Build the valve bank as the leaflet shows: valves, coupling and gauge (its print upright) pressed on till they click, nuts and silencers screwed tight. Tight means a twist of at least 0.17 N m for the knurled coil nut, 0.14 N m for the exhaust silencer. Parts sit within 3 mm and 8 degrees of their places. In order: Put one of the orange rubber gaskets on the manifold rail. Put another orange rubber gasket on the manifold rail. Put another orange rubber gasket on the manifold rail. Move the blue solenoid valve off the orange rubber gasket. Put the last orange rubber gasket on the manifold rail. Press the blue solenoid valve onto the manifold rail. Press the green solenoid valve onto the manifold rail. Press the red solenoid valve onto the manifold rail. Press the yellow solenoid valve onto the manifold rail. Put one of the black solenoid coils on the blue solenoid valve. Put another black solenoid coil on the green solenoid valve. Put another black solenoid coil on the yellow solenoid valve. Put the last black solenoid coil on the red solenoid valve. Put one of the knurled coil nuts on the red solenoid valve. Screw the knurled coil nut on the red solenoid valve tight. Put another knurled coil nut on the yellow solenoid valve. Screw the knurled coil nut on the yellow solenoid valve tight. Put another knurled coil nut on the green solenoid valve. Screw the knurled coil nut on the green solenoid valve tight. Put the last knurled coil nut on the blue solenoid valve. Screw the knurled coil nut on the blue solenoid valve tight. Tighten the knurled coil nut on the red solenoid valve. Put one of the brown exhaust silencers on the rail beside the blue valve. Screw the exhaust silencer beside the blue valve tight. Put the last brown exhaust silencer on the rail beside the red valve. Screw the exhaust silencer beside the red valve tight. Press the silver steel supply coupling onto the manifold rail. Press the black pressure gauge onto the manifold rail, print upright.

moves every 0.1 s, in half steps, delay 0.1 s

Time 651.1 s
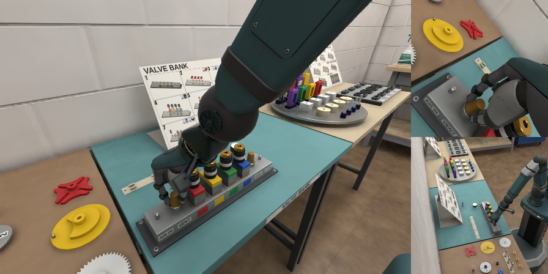C528 R479571321500600499423501564003t506533624i524556625m507545569e547451270

Rt511508497i495494497
R500500500t510509498i496493498
Rt509510497i497492497
hold
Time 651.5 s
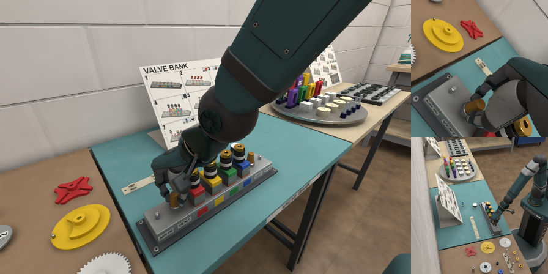C528 R479571322500600499423501564007t512530624i518559625m507545569e547451270

Rt504498500i498503500
R500500500t503496500i499505500
Rt501496500i500505500
Rt494498500i505502500
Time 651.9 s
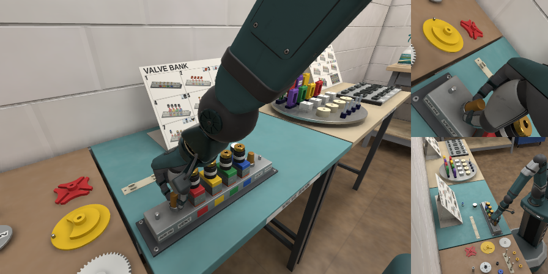C528 R479571321500600499423501564012t517527624i515562625m507545569e547451270

Rt488502500i511498500
Rt486506500i513495500
Rt491507500i509494500
Rt498508499i502493499
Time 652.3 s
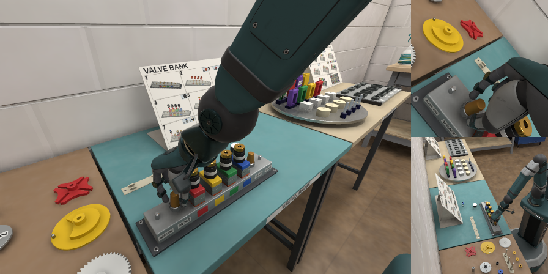C528 R479571322500600499423501564010t506528625i526562625m507545569e547451270

Rt505509499i496491498
Rt507510499i494490498
Rt508506499i496494498
Rt508506499
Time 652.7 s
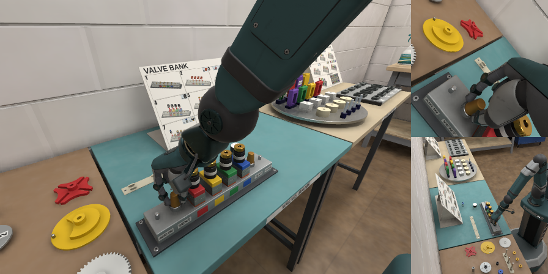C528 R479571322500600499423501564000t504534624i527554625m507545569e547451270

Rt509506499i496495498
Rt509506499i495496498
Rt511506498i495496497
Rt511507497i495495497
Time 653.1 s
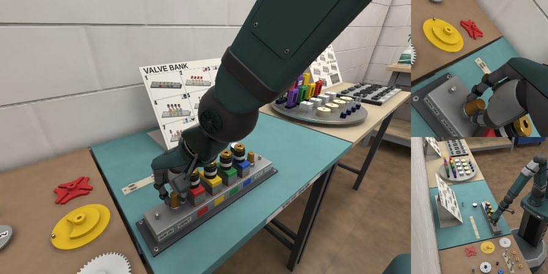C528 R479571321500600499423501564003t506532624i524556625m507545569e547451270

Rt511508497i496494497
Ri496493498
Rt508510498
Rt505500500i498502500
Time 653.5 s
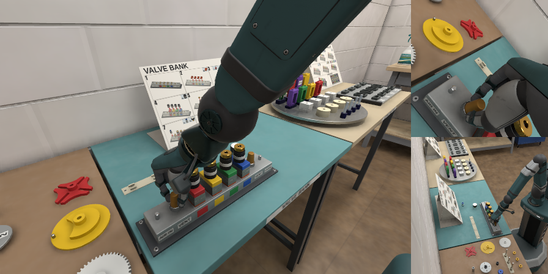C528 R479571322500600499423501564007t513530624i517559625m507545569e547451270

Rt504497500i499504500
Rt502496500i499505500
Rt497497500i503503500
Rt490500500i509500500
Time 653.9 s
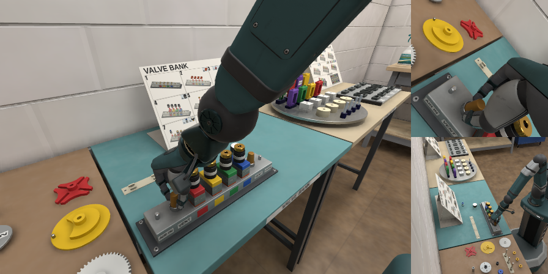C528 R479571322500600499423501564013t517526624i516563625m507545569e547451270

Rt486504500i512496500
Rt488507500i511494500
Rt495508499i505493499
Rt503509499i499492498
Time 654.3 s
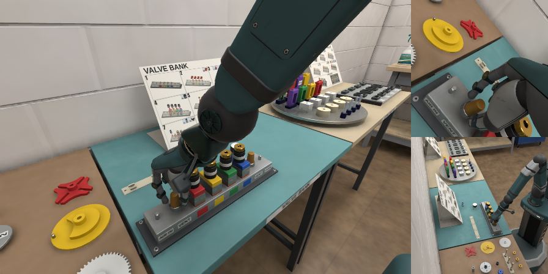C528 R479571322500600499423501564009t504529625i528560626m507545569e547451270

Rt507510499i494490498
Rt509507500
hold
Rt508506499i496495498
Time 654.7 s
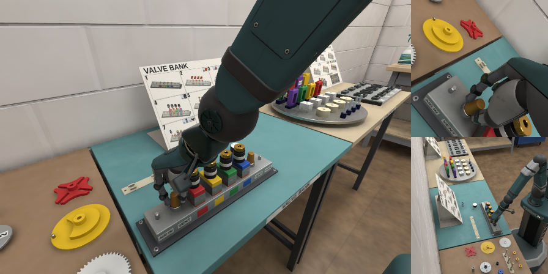C528 R479571322500600499423501564000t504534624i526554625m507545569e547451270

R500502500t509506498i496496497
Rt510506498i495496497
Rt511507498i495495497
Rt511507498i495494498
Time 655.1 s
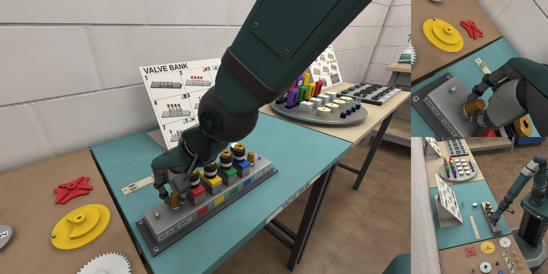C528 R479571321500600499423501564004t507532624i522557625m507545569e547451270

Rt511509497i496493497
Ri497492497
Rt505500500i498501500
Rt504498500i499503500
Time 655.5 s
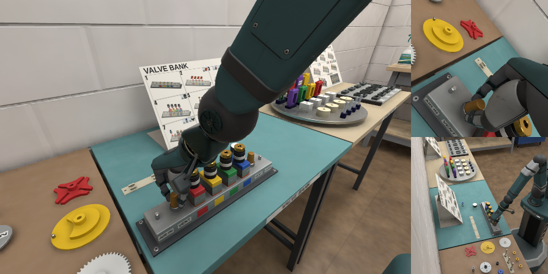C528 R479571322500600499423501564008t515530624i516559625m507545569e547451270

Rt503496500i499505500
Rt499497500i501504500
Rt492499500i506502500
Rt487503500i512497500
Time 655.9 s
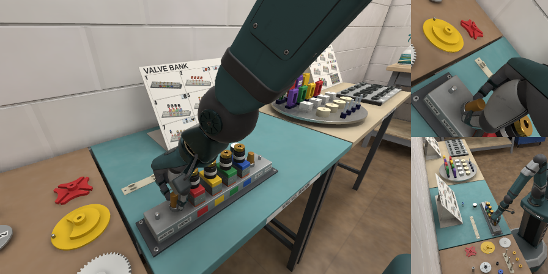C528 R479571321500600499423501564014t516526625i516564625m507545569e547451270

Rt487506500i513494500
Rt492507499i508493499
Rt499508499i500492499
Rt505509499i495491498
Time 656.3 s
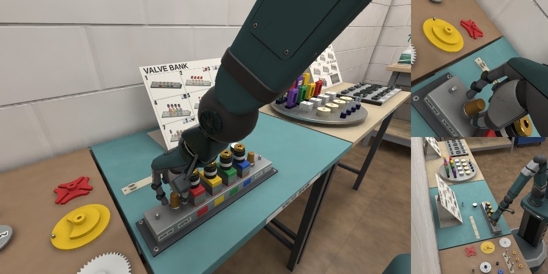C528 R479571322500600499423501564004t502532624i530558625m507545569e547451270

Rt508509499i494491498
Rt508506500i496495499
Rt508506499
Rt509506499i496495498
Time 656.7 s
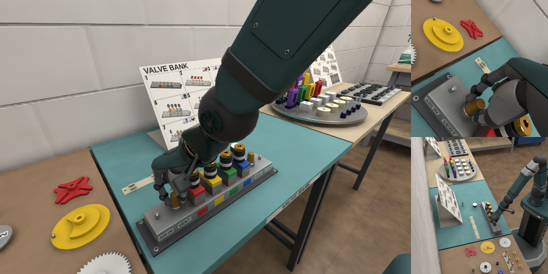C528 R479571321500600499423501564001t505534624i526554625m507545569e547451270

Rt510506498i496495497
Rt511506498i495495497
Rt511507498i495495497
Rt512508498i495494498
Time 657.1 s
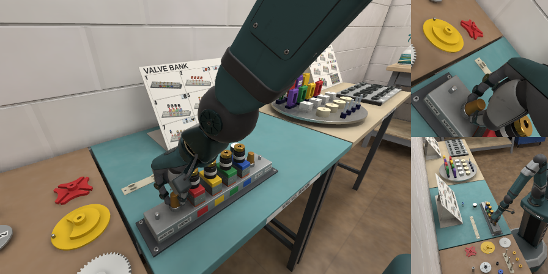C528 R479571321500600499423501564004t507532624i522557625m507545569e547451270

Ri496493498
Rt511509497
Rt508507498i499494498
Rt508500499i499501499
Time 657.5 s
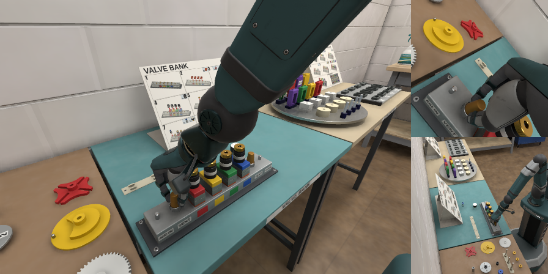C528 R478571321500600499423501564007t511530624i517558626m507545569e547451270

Rt505496500i498506500
hold
hold
Ri500501500
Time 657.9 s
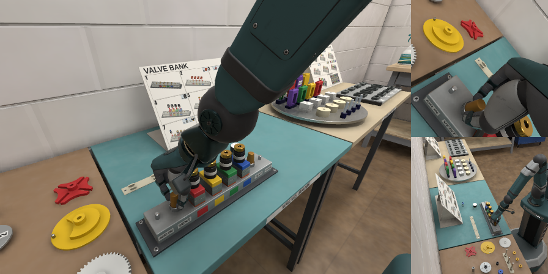C528 R479571321500600499423501564013t517526624i515564626m507545569e547451270

Rt499499500i501501500
Rt500501500i500501500
Rt499501500m500500502
Rt498501501i499502500m500499504
hold
R500502500t499497500i500505500m500499503
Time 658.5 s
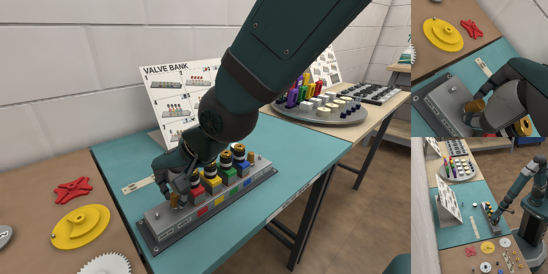C528 R479571322500600499423501564013t516527625i515566626m507544573e547451270

R500504500502498502500i500504500
R500506500
R500508500
R500510502
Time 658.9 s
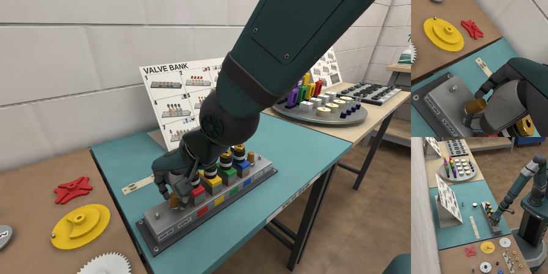C528 R479572322500600500423499564018t515524624i515570626m507543574e546451271

R500512502
hold
R502504500
R502504498
Rm499500501
hold
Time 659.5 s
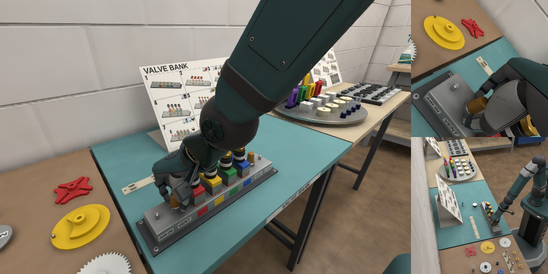C528 R479574322500600501423499564018t515524624i515570626m507544573e545451272

Rt500505500i500494500
Rm500500501
Ri500494500
Rt500499500i500494500
Ri501494500
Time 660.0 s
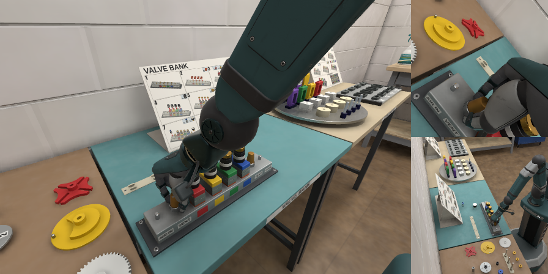C528 R479574322500600501423499564013t515526625i515564626m506544574e545451272

Ri501493500
Rt500504500i500496499
Rt501509498i501492497m500500499
Rt501513497i502488495m500500497
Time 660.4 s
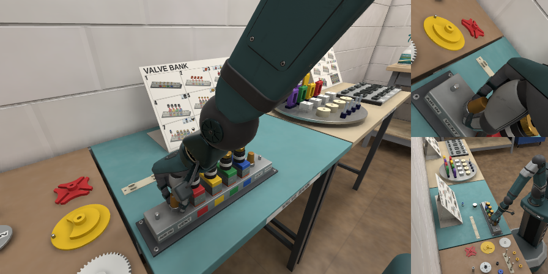C528 R479574322499600501423499564011t515526625i515560626m506544573e545451272

Ri502487495
Ri502488496m500500497
Rm500500497
Rm500500497
Rm500500497
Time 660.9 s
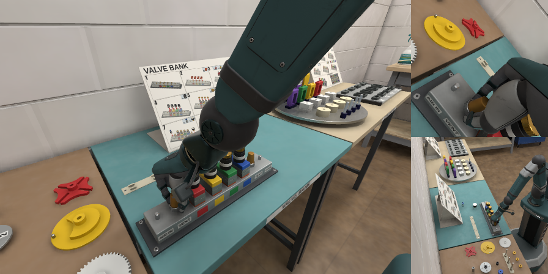C528 R479574322500600501423499564010t515527624i516560626m506545568e545451272

hold
Rm500500497
hold
Rm500500497
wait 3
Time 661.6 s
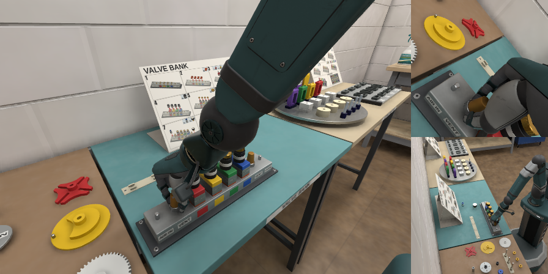C528 R479574322500600501423499564010t515527624i516560626m506545564e545451272

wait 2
Rt501508498i502492497m500500501
Rt500497500i500503500m500500502
Rt499495500i501504500m500500503
Rt494496500i505503500m500500503
Rt489501500i510499500
Rt486505500i512495500m500500502
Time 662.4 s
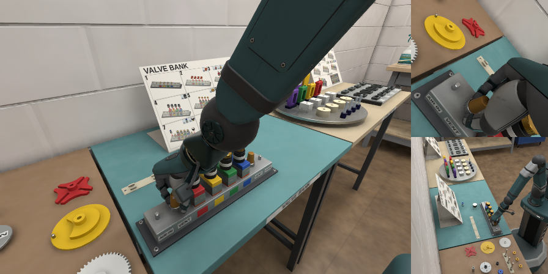C528 R479574322500600500423499564016t512523624i519564626m506545567e545451272

Rt490508500i510493500
Rt497509500i503492499
Rt505511500i496490498m500500501
Rt510512498i493487496
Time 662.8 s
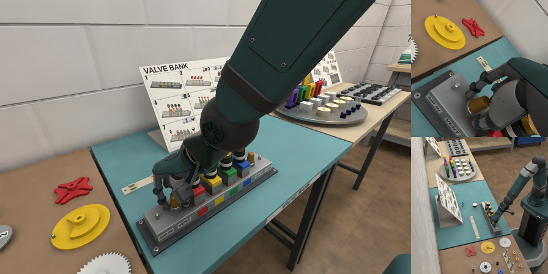C528 R479574322500600500423499564005t500531624i530557625m506545568e545451272

Rt512507499i494490497m500500501
Rm500500501
Rt511507499i494491496
Rt512508498i494491495
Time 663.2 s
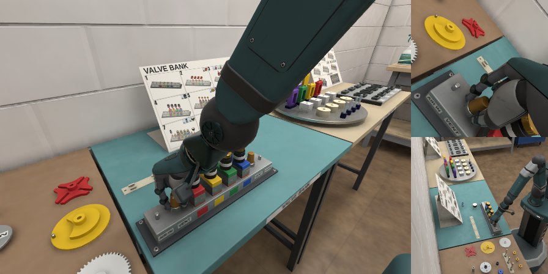C528 R479574322500600500423499564002t503532624i527555626m506545570e545451272

Rt513508498i493491496
Rt514509498i493491496m500500501
Rt515509498i494490496
Rt516511497i496489496
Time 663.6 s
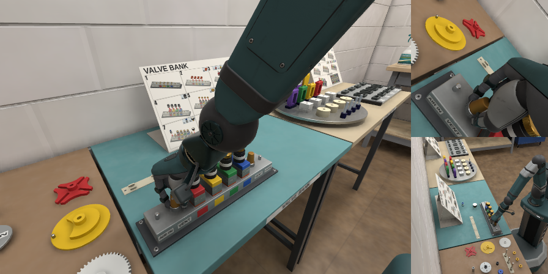C528 R478574321499600500423499563006t504530624i520558626m506545569e545451272

hold
Rt512498501i497502500
Rt512495501i497505500
Rt511495501i498506500
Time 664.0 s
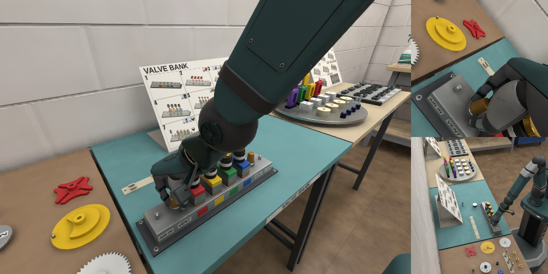C528 R478574321499600500423499563013t513526625i516562626m506545570e545451272

Rt500497500i501503500
Rt491500500i508500500
Rt486504500i513496500
Rt486507499i513493499
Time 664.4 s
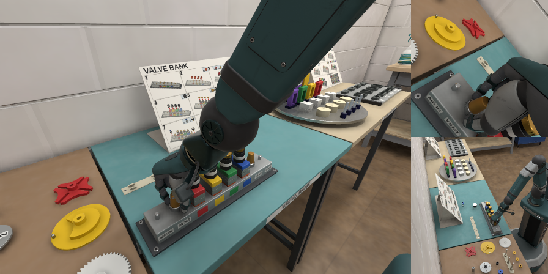C528 R479574321500600500423499564015t507524625i524563626m506545570e545451272

Rt493508499i506492499
Rt502510499i499490498
Rt509512499i494488497
Rt510512499i493487496
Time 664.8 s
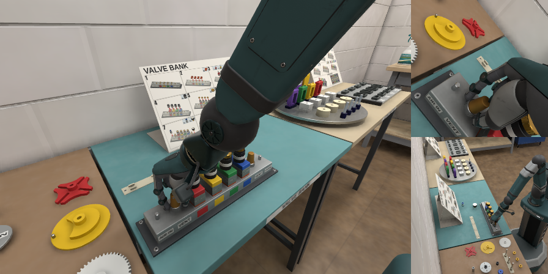C528 R479574322500600500423499564002t502533624i529555625m506545570e545451272

Rt510508500i493490497
Rt511508499
Rt511508498i493490495
Rt512508498i493490495
Rt513509497
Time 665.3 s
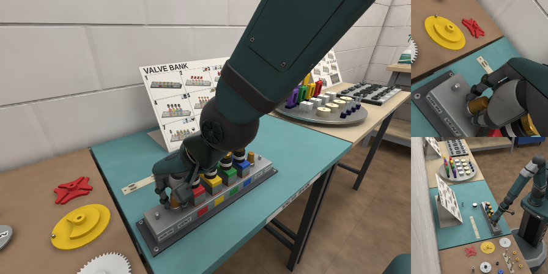C528 R479574321500600500423499564004t503532624i525557626m506545570e545451272

Rt514510497i494489495
Rt515510497
Rt515511497
Ri499488496
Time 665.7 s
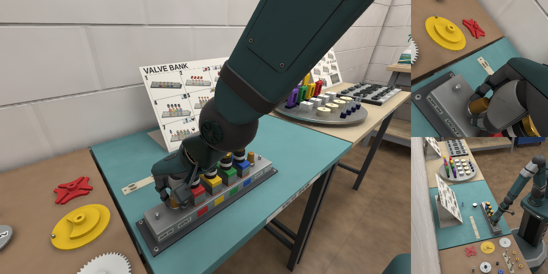C528 R478574321499600500423499563007t505530623i519559626m506545570e545451272

Rt511507499i499493498
Rt511499500i498501499
Rt512494501i498506500
hold
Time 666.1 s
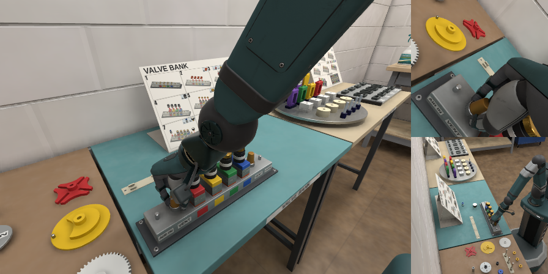C528 R478574321500600500423499563012t510526624i516561626m506545570e545451272

Rt503497500
Rt499499500
hold
Rt501500500
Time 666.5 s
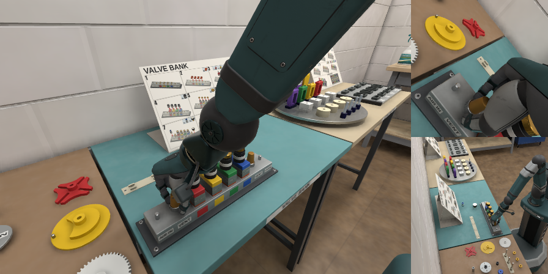C528 R479574321500600500423499563017t516523624i515565626m506545570e545451272

Rt500502500i500503500m500500502
Rt499503500
Ri500503499m500500503
Rt499504500i500494499m500499504
Rt500504500i500495500
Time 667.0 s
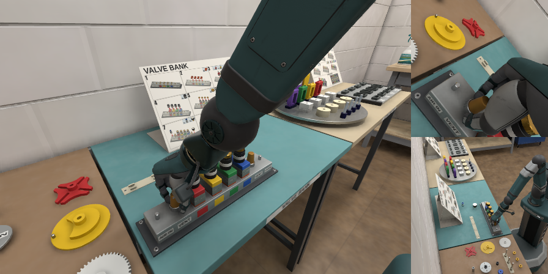C528 R479574322500600501423499564015t515525624i516567625m506544571e545451272

Rt500504500
Rt500501500i500499500
Rt500505499i500495498m500500501
Rt500510498i501491497m500500498
Rt501512497i502490497m500500497
Rt501513497i502490497m500500497
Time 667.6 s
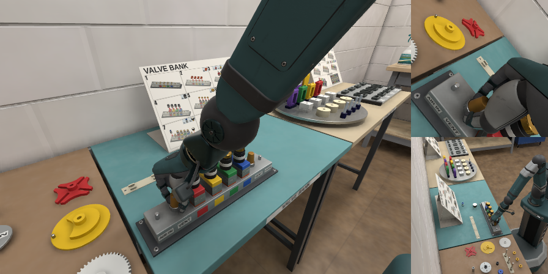C528 R479574322500600501423499564011t515527624i515562625m506544571e545451272

Rm500500497
Rm500500497
Ri501489497m500500497
hold
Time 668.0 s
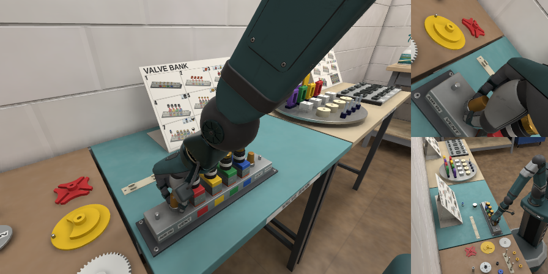C528 R479574322500600500423500564010t516528624i516562625m507544568e545451272

Rm500500497
hold
hold
Rm500501499
hold
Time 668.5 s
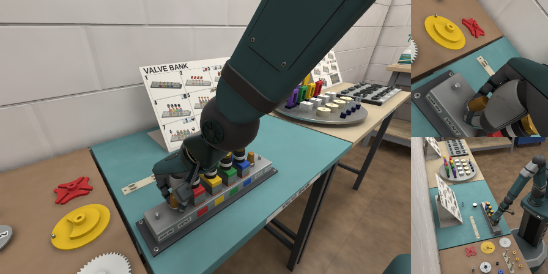C528 R479574322500600500423499564010t516528624i515562625m507545563e545451272

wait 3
Rt500506498i501494498m500500501
Rt500496500i500504500m500500502
Rt498495500i501505500m500500503
Rt493497500i506503500m500500503
Rt488502500i512498500
Rt486506500i514494500m500500502
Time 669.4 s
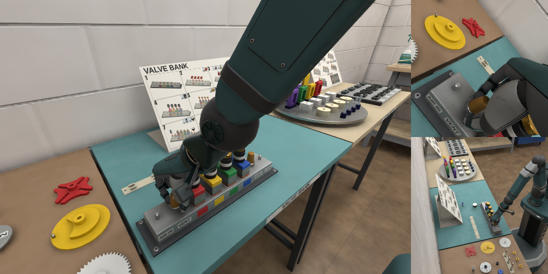C528 R479574322500600500423500564016t513525624i517566625m507545566e545451272

Rt490507500i509493500
Rt498509500i501492499m500500502
Rt507512499i495489497
Rt511513498i493487496
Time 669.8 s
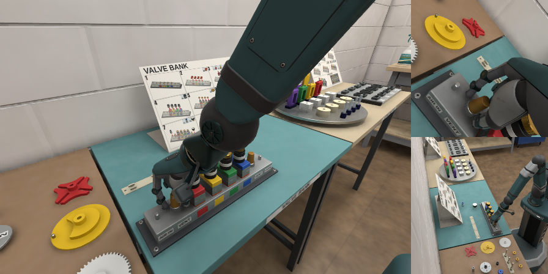C528 R479574322500600500423500564003t501533624i530557625m507545569e545451272

Rt511508499i494491497
Rt511508499
Rt511508499i494491497
Rt512509498i495491496m500500501
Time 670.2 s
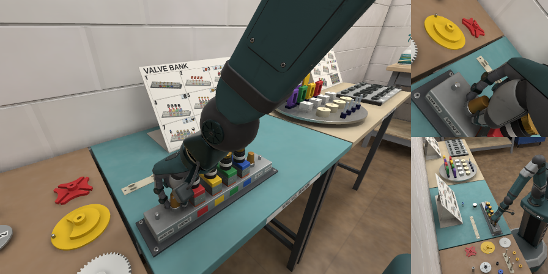C528 R479574322500600500423499564003t503533624i526557625m507545569e545451272

Rt513509498i494491496
Rt514509497i494491496
Rt515510497
Ri496490496
hold
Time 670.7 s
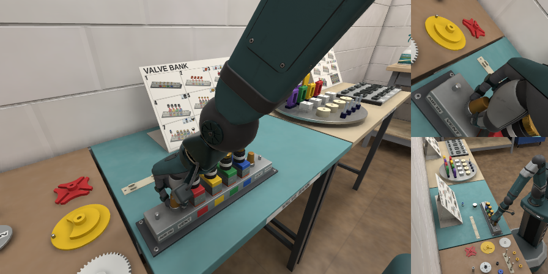C528 R478574321500600500423499563006t505530624i520559625m507544569e545451272

Rt510497501i496503500
Rt511495501i498506500
Rt509495501i499506500
Rt500498500i504503500
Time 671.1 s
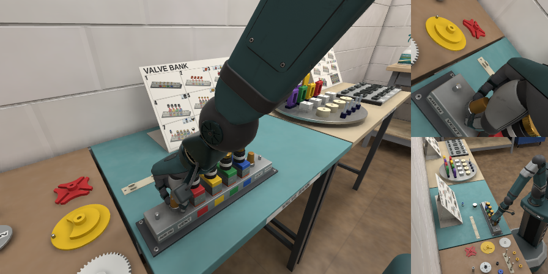C528 R478574321500600500423499563014t514525625i516564625m507545569e545451272

Rt490501500i509500500
Rt486505500i513495500
Rt487507500i511493500
Rt495508499i505492499
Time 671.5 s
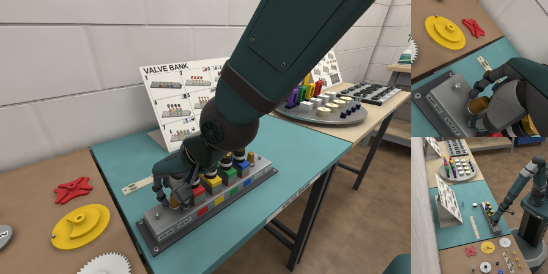C528 R479574321500600500423500564010t502528625i529562625m507545570e545451272

Rt504511499i497490498
Rt510513498i493488496
Rt512509499
Rt511508499i495491497
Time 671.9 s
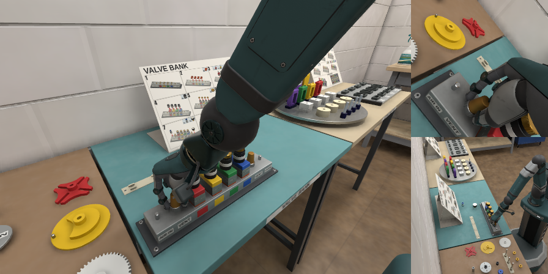C528 R479574322500600500423500564002t503533624i528557625m507545570e545451272

Ri495491497
Rt511508498i495491496
Ri494491496
Rt512509498i494491496
Rt513510498
Ri496491496
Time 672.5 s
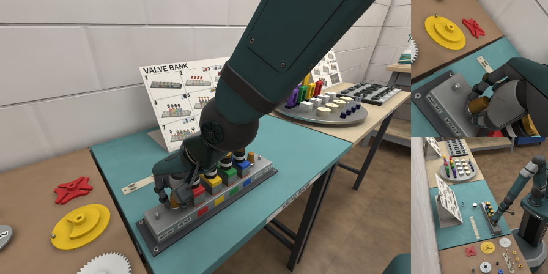C528 R479574321500600500423499563005t504532624i523558625m507545569e545451272

Rt514511497i496491496
Rt511511497
Rt510505499i499496498
Rt508497501i500504500
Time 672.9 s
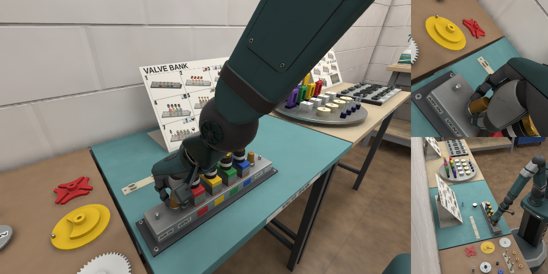C528 R478574321500600500423499563007t504530623i519559625m507545569e545451272

Rt507494501i500507500
Rt506495500
Rt504497500i498504500
Rt504499500i497502500
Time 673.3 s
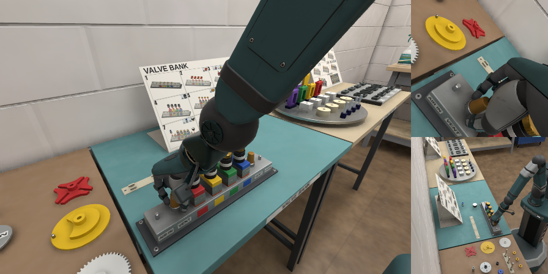C528 R479574321500600500423499563015t511525624i519565625m507545569e545451272

Rt504499500
Rt499500500i501500500
Rt500501500i499501500m500500502
hold
Rt501499500i498504500m499500503
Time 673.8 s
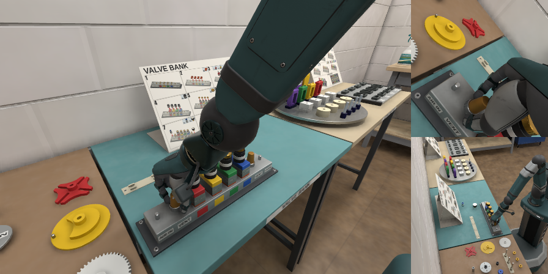C528 R479574322500600500423499564017t514524624i516567625m507545570e545451272

Ri499503501m499500503
Rm499500504
R500484500m500500504
R500462500t501500500m500500505
